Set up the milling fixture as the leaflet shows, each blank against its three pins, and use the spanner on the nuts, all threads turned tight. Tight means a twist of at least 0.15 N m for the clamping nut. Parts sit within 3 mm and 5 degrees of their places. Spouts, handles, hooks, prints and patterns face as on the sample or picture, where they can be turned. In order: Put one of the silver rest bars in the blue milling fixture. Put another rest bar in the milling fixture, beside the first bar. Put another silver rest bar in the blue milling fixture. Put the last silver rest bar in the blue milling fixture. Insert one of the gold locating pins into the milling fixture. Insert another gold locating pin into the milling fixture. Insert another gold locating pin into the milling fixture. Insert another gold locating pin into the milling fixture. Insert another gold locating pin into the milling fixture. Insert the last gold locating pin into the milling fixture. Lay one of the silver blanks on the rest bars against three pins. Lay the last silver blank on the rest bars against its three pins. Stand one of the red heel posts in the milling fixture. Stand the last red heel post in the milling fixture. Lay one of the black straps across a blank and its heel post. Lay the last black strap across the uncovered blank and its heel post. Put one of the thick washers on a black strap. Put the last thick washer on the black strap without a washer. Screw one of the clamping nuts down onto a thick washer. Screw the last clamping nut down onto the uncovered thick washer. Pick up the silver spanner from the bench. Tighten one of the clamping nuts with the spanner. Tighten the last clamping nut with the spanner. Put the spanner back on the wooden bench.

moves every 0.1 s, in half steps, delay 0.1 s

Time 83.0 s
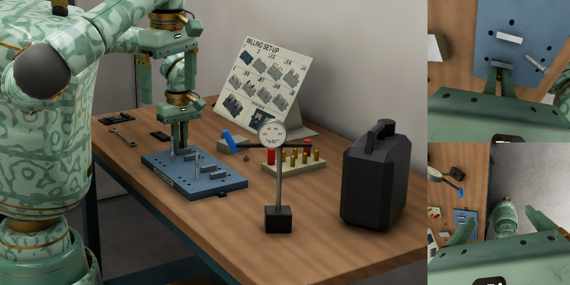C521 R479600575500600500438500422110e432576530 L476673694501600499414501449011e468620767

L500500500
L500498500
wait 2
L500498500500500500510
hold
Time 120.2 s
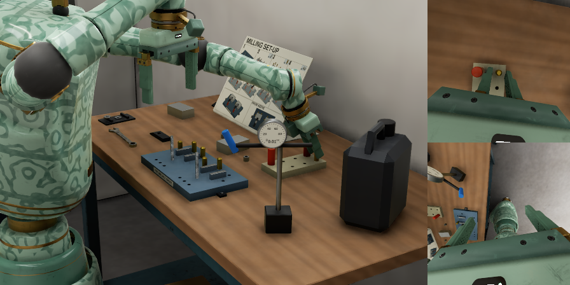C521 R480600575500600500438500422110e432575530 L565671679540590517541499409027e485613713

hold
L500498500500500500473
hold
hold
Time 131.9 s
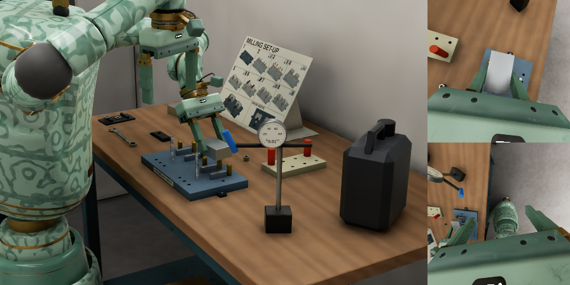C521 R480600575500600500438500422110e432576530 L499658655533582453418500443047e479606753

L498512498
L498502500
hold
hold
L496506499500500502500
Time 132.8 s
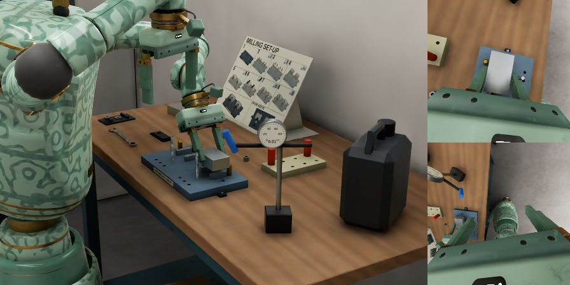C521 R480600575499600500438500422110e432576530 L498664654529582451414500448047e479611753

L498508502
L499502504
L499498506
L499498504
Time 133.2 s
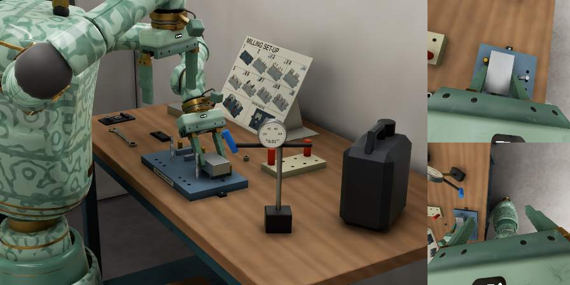C521 R480600575499600500438500422110e432576530 L499667654529582451414500448047e478613753

L501498504
L500500502
hold
hold
L500502500500500500510
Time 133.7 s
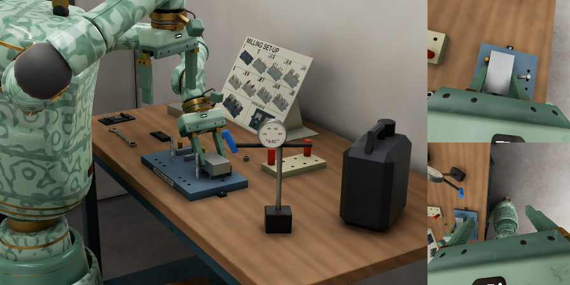C521 R480600575500600500438500422110e432576530 L499667655529582451414500448047e478613754

hold
L498500500
hold
L498486500
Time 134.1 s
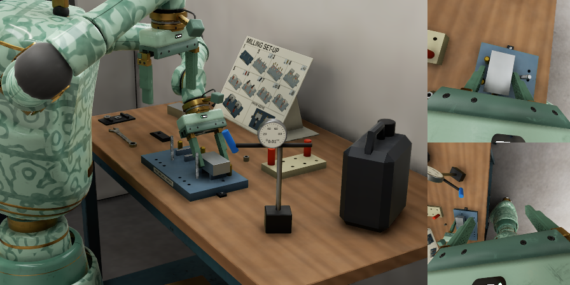C521 R480600575499600500438500422110e432576530 L499667655529582451414500448057e478613754

L500466500
L503452506500496500500
L507452517500486500500
L514458532500476500500
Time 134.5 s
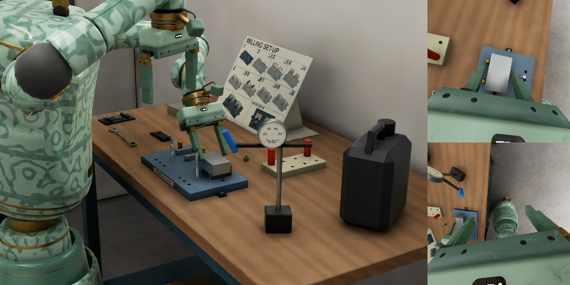C521 R480600575500600500438500422110e432576530 L499662656530582451415500448057e478609755

L522468543500468500500
L526476550500462500500
L526478552500460500500
L524478552500462500500
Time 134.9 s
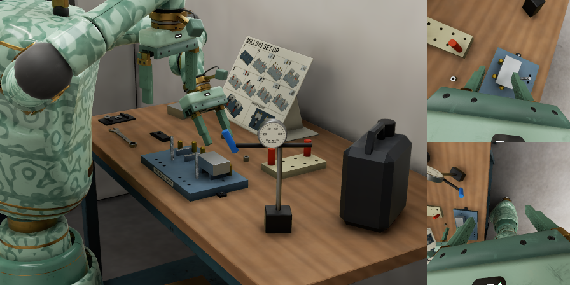C521 R480600575500600500438500422110e432576530 L503655664540582458428499430057e476603759

L524480552500462500500
L525482554502460500500
L523484555502460502500
L521486557500462502510
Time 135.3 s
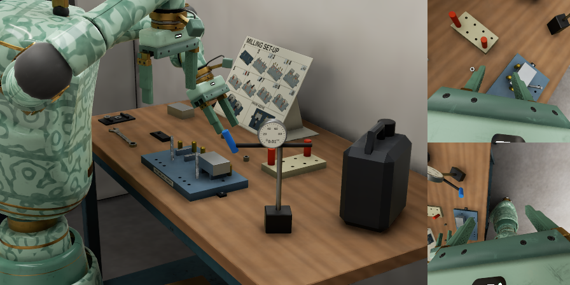C521 R480600575500600500438500422110e432576530 L508650675550582471451499413057e474599763

L521486557500462500500
L521488557502460500500
L519490557502460500500
L517492560502460500500
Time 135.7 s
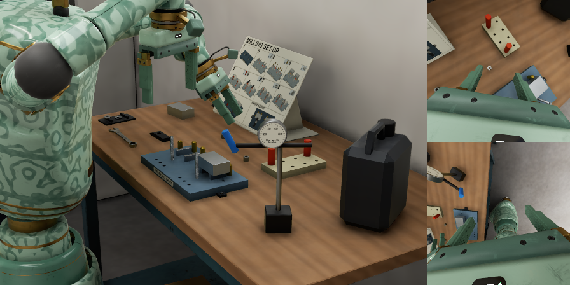C521 R480600575500600500438500422110e432576530 L513648687555582486477499403067e472595766

L513494561500462500500
L510496561500462500500
L506500562500460500500
L502502563502460500500
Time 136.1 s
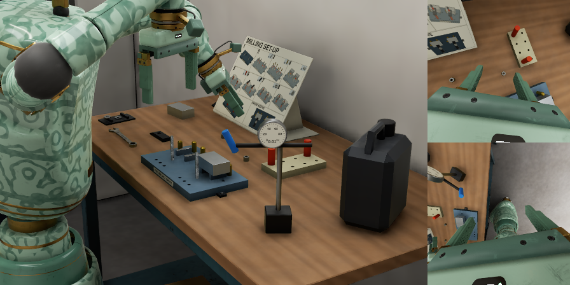C521 R480600575500600500438500422110e432576530 L516647700557582502505498400067e469593769

L497504562502460500500
L493506560500462500500
L489508561500462502500
L489506547502470502500
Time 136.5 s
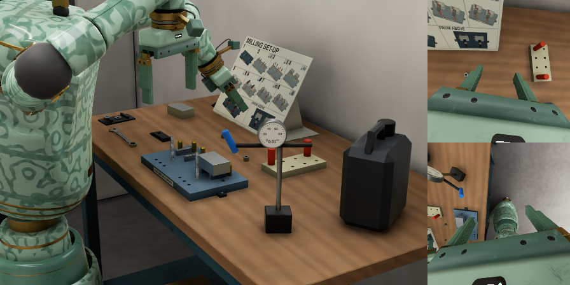C521 R480600575500600500438500422110e432576530 L516648713554582518534498406067e466591772

L494504523502484500500
hold
hold
hold
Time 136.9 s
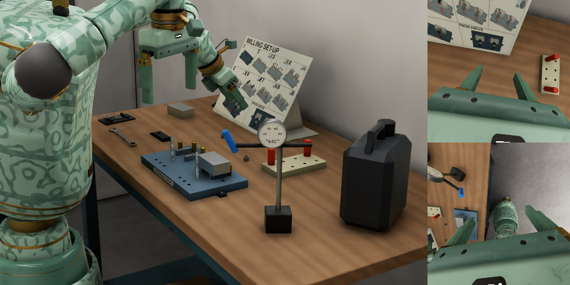C521 R480600575500600500438500422110e432576530 L515649719551582526547499411067e465590773

L490504522500484500500
L480508546500468500500
L476510557500462500500
L474510556500460500500
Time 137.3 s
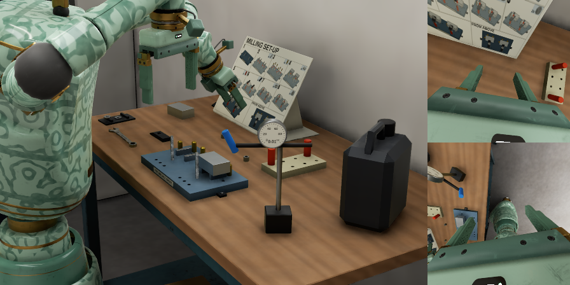C521 R480600575500600500438500422110e432576530 L513650725547582533559499419067e464590774

L472512556500460502500
L472512554500460502500
L469512553500460500500
L469510553502462500500
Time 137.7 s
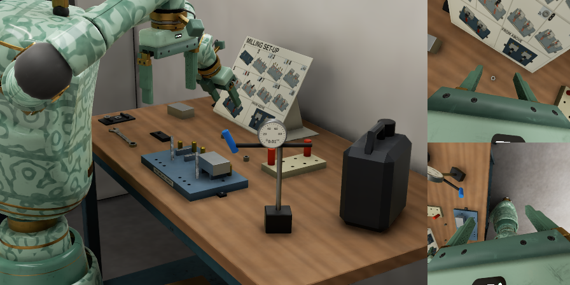C521 R480600575500600500438500422110e432576530 L507653737535583544580499439067e461589777

L467510551502462500500
L467510551500460502500
L465510549500460502500
L465510549500460500500
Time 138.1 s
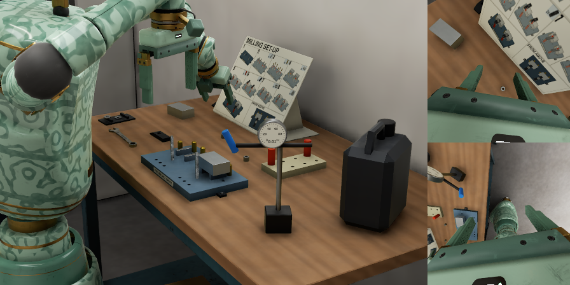C521 R480600575500600500438500422110e432576530 L500655748521583552593499464067e457588780

L464510547500462500500
L464510547500462502500
L462510546500462502500e475512519
L462510546502460500500e475516519
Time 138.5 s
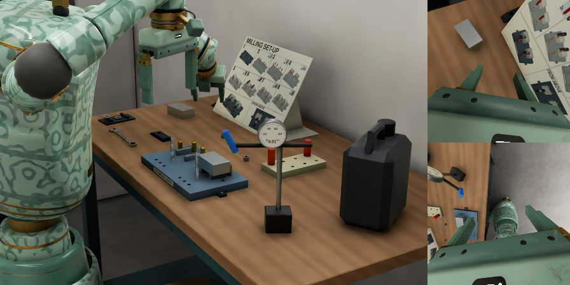C521 R480600575500600500438500422110e432576530 L493658758505583556600500492067e453588784

L462510546502460500500
L464510546500460500500
L463510544500462502500e467516520
L461512544500462502500e465522521
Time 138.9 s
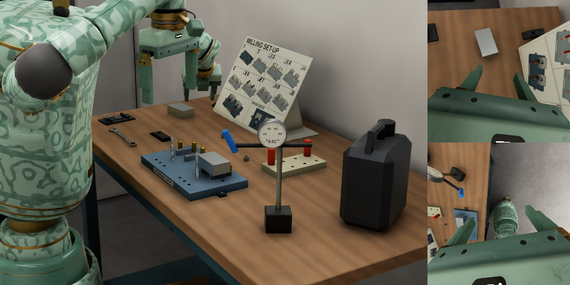C521 R480600575500600500438500422110e432576530 L485660767489583555598499521067e446591788

L461512544502462500500
L461512544502460500500
L463510542500460500500e463520517
L463512540500462500500
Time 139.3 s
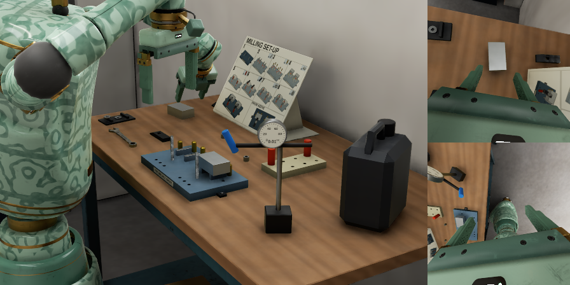C521 R480600575500600500438500422110e432575530 L477663777473583549588500548067e439594792

L468514535500470502500
L476512525500478500500
L486508513500488500500
hold
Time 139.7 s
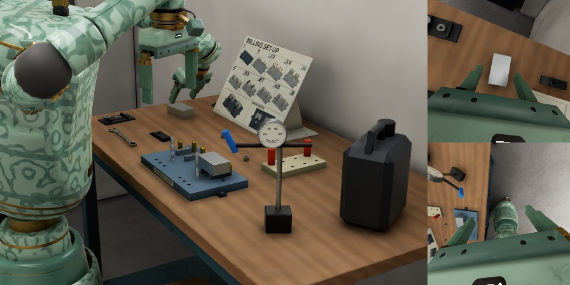C521 R480600575500600500438500422110e432576530 L471666783464583542576500565067e432598795

hold
hold
hold
L501512504
L501526508502500498500
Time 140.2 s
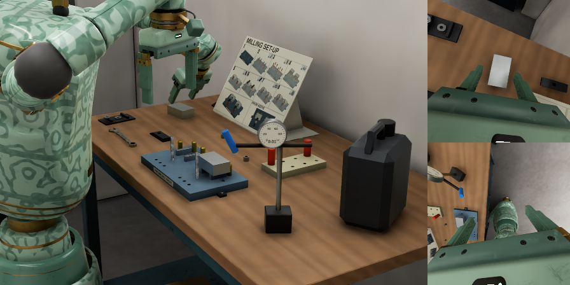C521 R480600575500600500438500422110e432576530 L471666783464583542576500565067e432598795

L502534510
L500536508
L497534507
L495528505e498516500
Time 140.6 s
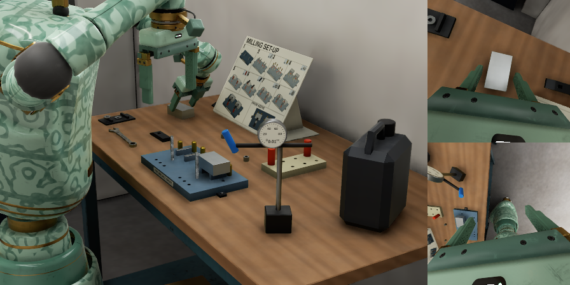C521 R480600575500600500438500422110e432576530 L472673785464583543576499565067e433600795

L497514505
L496504503
hold
L500500498502502500460
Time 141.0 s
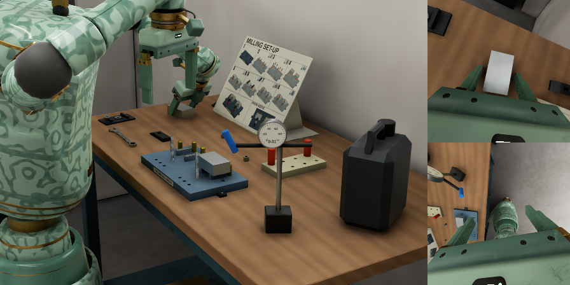C521 R480600575500600500438500422110e432575530 L471676786464583543576499565067e433602795

L500500500502502500460
L500500500500500500460
L498498500500500500490
L498498500500500500490
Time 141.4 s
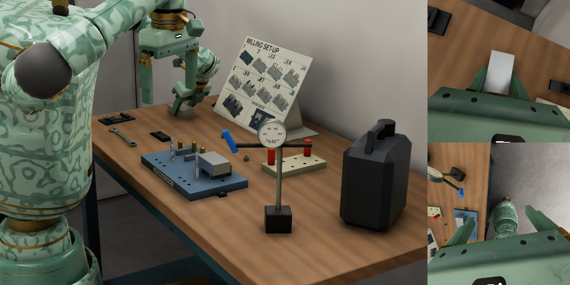C521 R480600575500600500438500422110e432575530 L471676786464583544576499565047e433602795

L500498500500500500490
hold
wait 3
L500484492
L504470479
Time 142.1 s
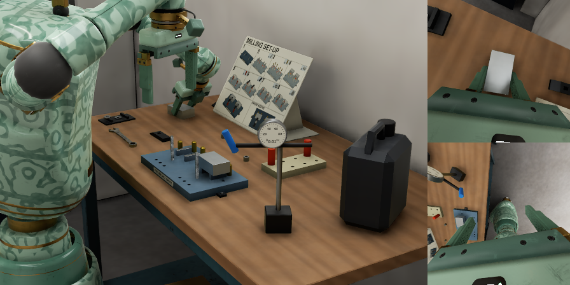C521 R480600575500600500438500422110e432575530 L471676786464583544576499564047e433602795

L512462447
L521460417500502500500
L522460400500504500500
L517460397500506500500
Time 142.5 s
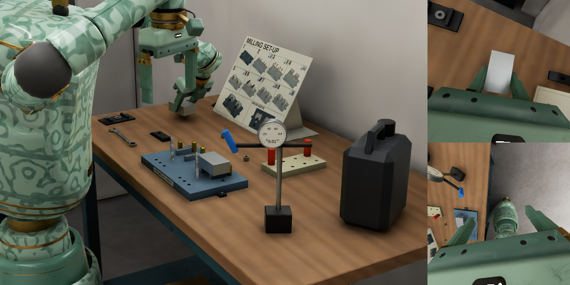C521 R480600575500600500438500422110e432575530 L474670776465583544577499564047e439599793

L511462396500506500500
L507464395500506500500
L502468394500506502500
L500472392
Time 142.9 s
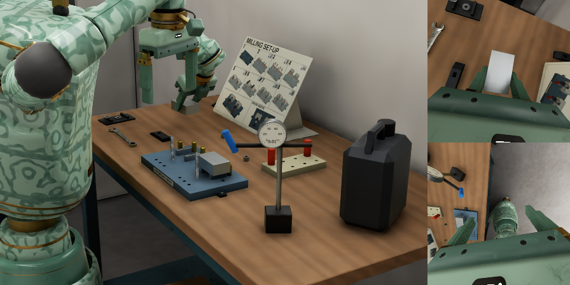C521 R480600575500600500438500422110e432575530 L476663754467583545580498561047e453593784

L500476392500504500500
L502480390500506500500
L506486389500506500500
L507492389500506500500
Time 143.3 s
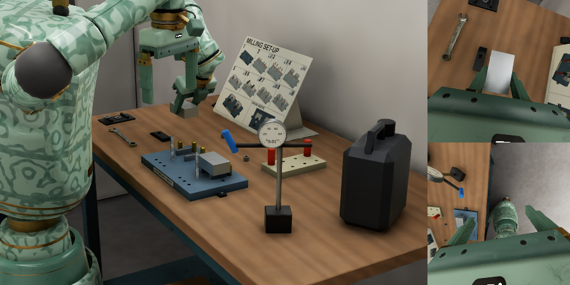C521 R480600575499600500438500422110e432575530 L476658732469582547582498557047e468586768

L509496388500506500500
L512500390
L514504391498504500500e538510399
L516506393498506500500e530516403
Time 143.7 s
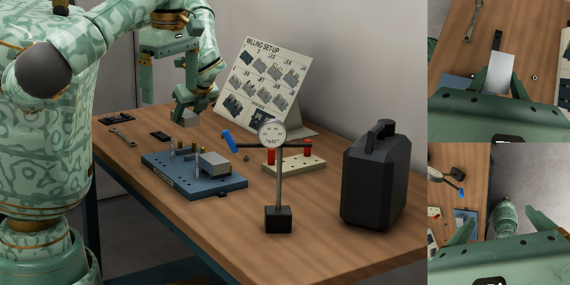C521 R480600575500600500438500422110e432575530 L479657709470582549584498554047e480584747

L515508408
L512510424500504498500
L508512448
L505512464
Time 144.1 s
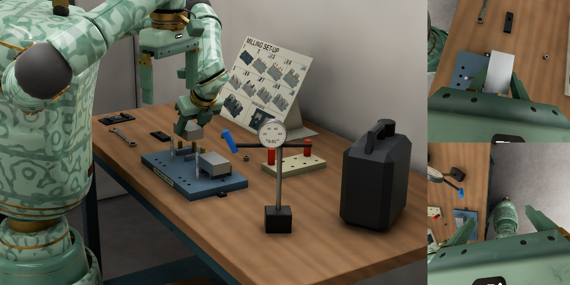C521 R480600575499600500438500422110e432575530 L482659689472582549586499551047e485587728

L503508483
L499502494
hold
hold
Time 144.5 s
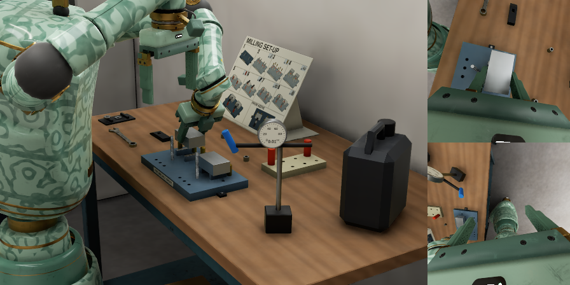C521 R480600575499600500438500422110e432575530 L482662685472583549586499551047e485588724

L495502495
L490510490500500502500
L492518489
L495522495
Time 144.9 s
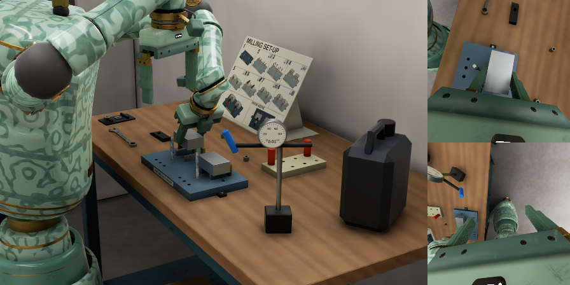C521 R480600575499600500438500422110e432576530 L481663684472582549586499551047e486589723

L498518500
L498510502
L501504504
L501500504
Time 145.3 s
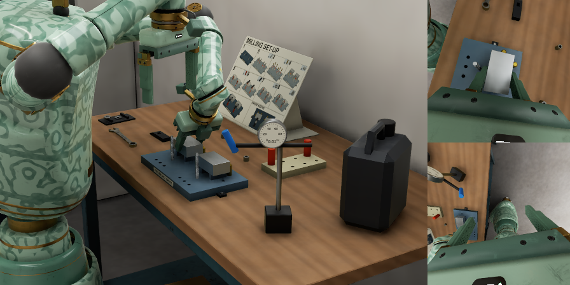C521 R480600575499600500438500422110e432576530 L481667683471582549586499551047e486593722

L501498504
L499498504
L498500502
hold
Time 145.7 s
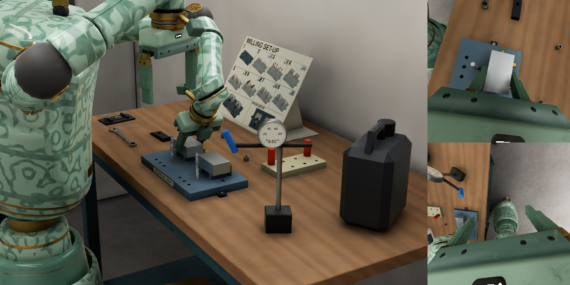C521 R480600575500600500438500422110e432576530 L481668684472582549586499551047e486593723

hold
L498502502500500500510
hold
hold
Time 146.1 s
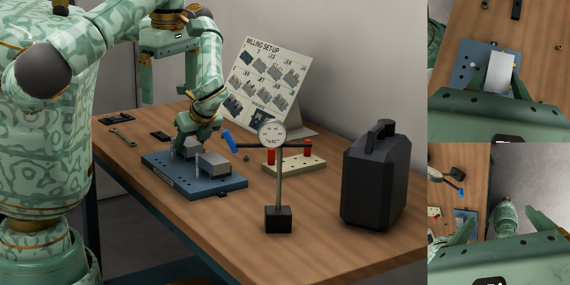C521 R480600575500600500438500422110e432576530 L481668684472583549586499551057e486593723

hold
L500488498
L500468498
L509454496498502500500
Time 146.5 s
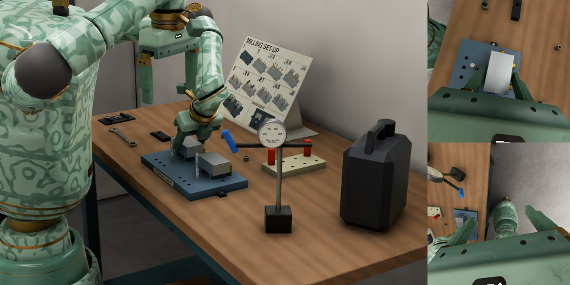C521 R480600575499600500438500422110e432576530 L481666684472582549586499551057e486593723

L528452495496504499500
L557458489493508495476e498488500
L585470484484514491500e501504506
L603480485480520490500e502516510
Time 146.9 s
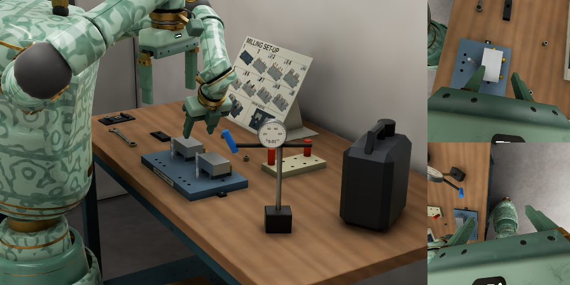C521 R480600575500600500438500422110e432575530 L490657682476585546588500547043e485587723

L609482485477524488500e503524507
L609484484475524488500e503532506
L608488480473524489500e504540499
L608496478474522491500
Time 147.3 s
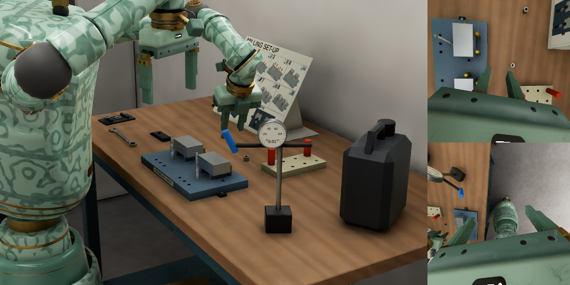C521 R480600575500600500438500422110e432575530 L512653679488593534595500533033e486592724

L605506474474522491500
L587516477476520492500
L560524483482516493500
L533522490489510496500
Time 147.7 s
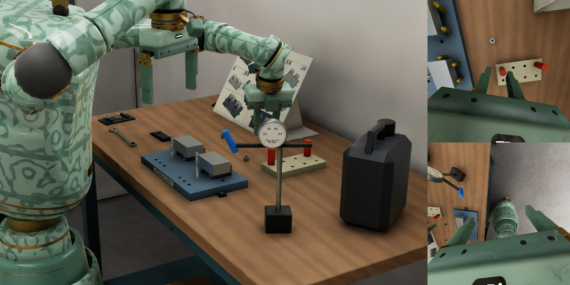C521 R480600575500600500438500422110e432575530 L532655674496598518598501519033e486601719

L513512493495504497500
hold
hold
hold
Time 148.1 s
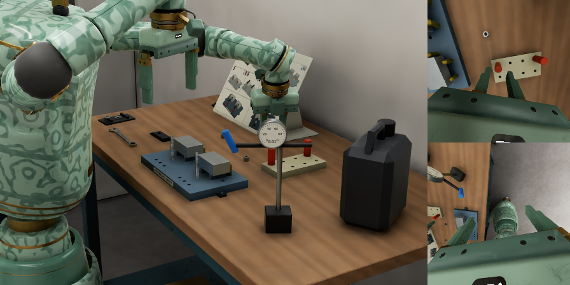C521 R480600575500600500438500422110e432575530 L535657673498599515599500516033e486604717

L500516500
L500532498
L500542498
L498542500
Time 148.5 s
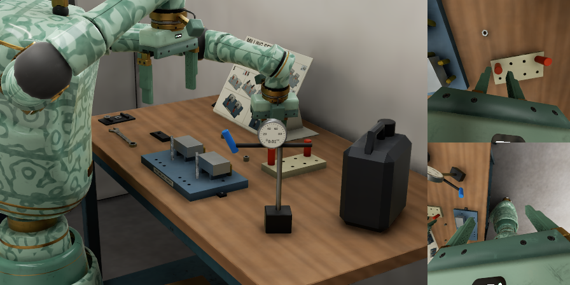C521 R480600575500600500438500422110e432575530 L535662672498599515599500516033e486606717

L498538500
L498532502
L498518500
L498506500
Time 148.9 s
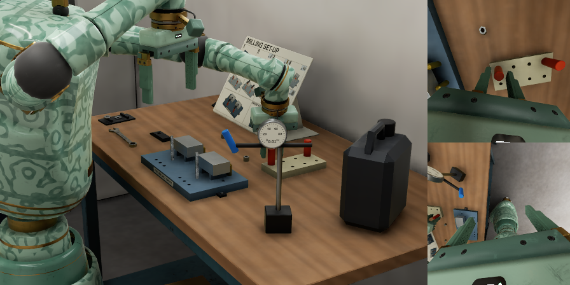C521 R480600575500600500438500422110e432575530 L535670673498599515599500516033e486611717

hold
L500498500500500500466
hold
hold
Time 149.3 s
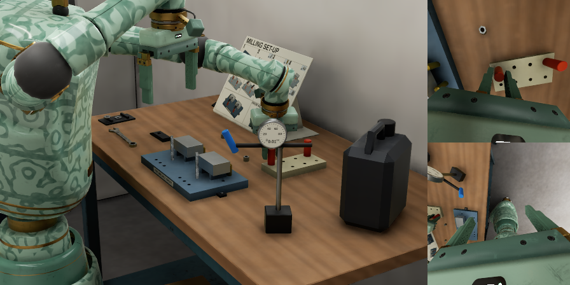C521 R480600575500600500438500422110e432575530 L535670673498599515599500516018e485611716

hold
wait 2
L498478502
L494460501
L469446496
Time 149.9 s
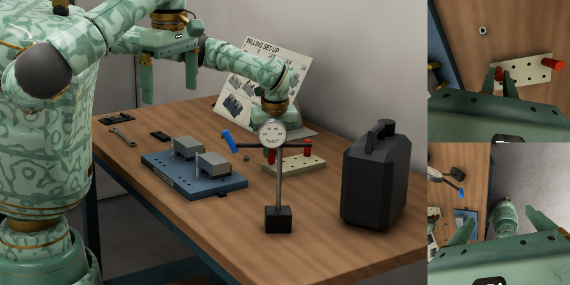C521 R480600575499600500438500422110e432575530 L535667673498599515599500516018e486611717

L439446491500502500500
L414446488498508500500
L400448486498514502500
L391454486501518504500
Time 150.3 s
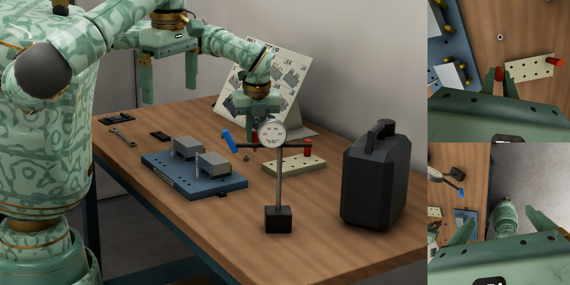C521 R480600575499600501438500422110e432575530 L522656671500599514599498512018e486604725

L389460484503518504500
L387466485502518502500
L386472487500518502500
L384486491500518502500
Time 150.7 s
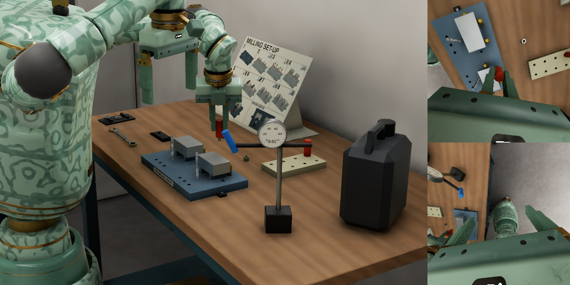C521 R480600575499600501438500422110e432575530 L499649668502599515600498499018e485595731

L384502498500518502500
L387524507500518502500e502512500
L398544519501518504500
L415558526501518504500
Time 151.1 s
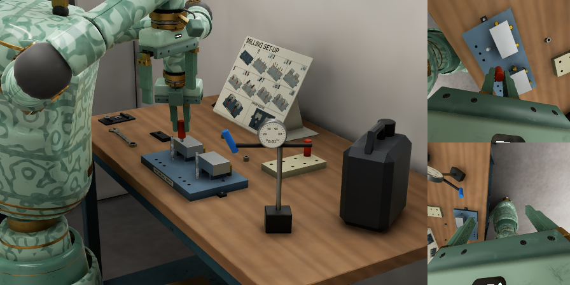C521 R479600575499600501438500422110e432576530 L476651668504599515599498486018e485592731

L436558528500514502500
L457550522500510500500
L476536515498506500500
L489520508
